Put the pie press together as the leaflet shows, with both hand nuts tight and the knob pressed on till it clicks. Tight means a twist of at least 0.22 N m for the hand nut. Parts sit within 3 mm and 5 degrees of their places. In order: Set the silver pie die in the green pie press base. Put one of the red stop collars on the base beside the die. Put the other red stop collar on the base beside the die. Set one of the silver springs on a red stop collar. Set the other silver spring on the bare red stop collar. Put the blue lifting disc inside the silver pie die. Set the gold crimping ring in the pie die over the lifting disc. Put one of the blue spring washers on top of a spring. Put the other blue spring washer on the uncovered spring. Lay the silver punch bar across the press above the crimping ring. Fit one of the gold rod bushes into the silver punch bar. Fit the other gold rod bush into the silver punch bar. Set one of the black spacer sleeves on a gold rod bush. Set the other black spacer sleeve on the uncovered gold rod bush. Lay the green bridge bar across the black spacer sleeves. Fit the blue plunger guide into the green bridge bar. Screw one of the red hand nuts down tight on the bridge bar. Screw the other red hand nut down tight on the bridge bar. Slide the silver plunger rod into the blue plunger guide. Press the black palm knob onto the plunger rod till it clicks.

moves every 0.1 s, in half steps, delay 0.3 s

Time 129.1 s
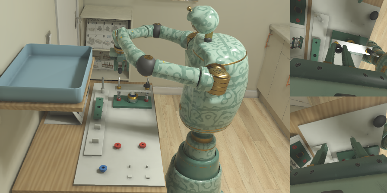C529 R478703690500600500600500503064e531653740 L478683650500597525600499504018e511639572

L498514486
L498522486
L498524492500500502500
L500528498
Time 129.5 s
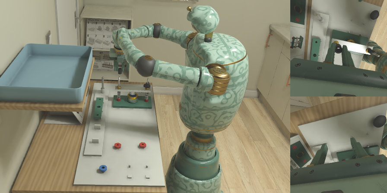C529 R478703690500600500600500503064e531653740 L478684649500597525600499504018e511639571

L502530500
L502536498
L500544498
L500546500
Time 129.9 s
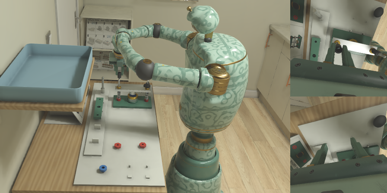C529 R478703690500600500600500503064e531653740 L478690648499597525600500504018e510643569

L502546500
L502534500
L502522500500500500517
L502510500
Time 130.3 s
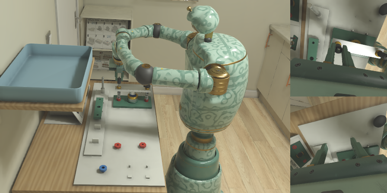C529 R478703690500600500600500503064e531653740 L478699647499597525600500503018e510648568

hold
hold
hold
hold
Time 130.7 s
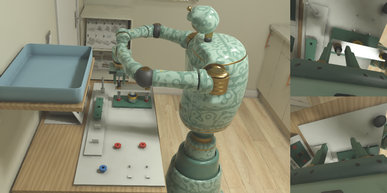C529 R478703690500600500600500503064e531653740 L478703647499597525600500503035e510652568

hold
R492496492 L500494488e498490488
R480494480 L500490472
R460490460 L501484446
R443484441 L501484422498498500520
R431480427 L499494402496496498500
R423480421 L497506390496496498500
